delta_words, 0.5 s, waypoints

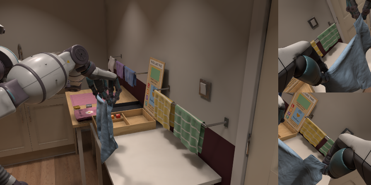R -134 349 974, 14 99 5, 80 -15 58, 0, tips 16 51 153, 27 65 155, 6 67 155. L -222 407 1202, 14 98 -11, -98 15 11, 0, tips 21 -49 154, 29 -67 156, 6 -63 154. Base. Camera 1543, 0 31 95, 100 1 0

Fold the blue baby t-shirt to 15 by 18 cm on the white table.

R left 17 down 47 near 7 tipnear 1 tipleft 4t510531487i501478490m501488494 L left 17 down 49 near 7 tipnear 1 cw 3 tipleft 3t504467486i500524490m501509495 B500500500
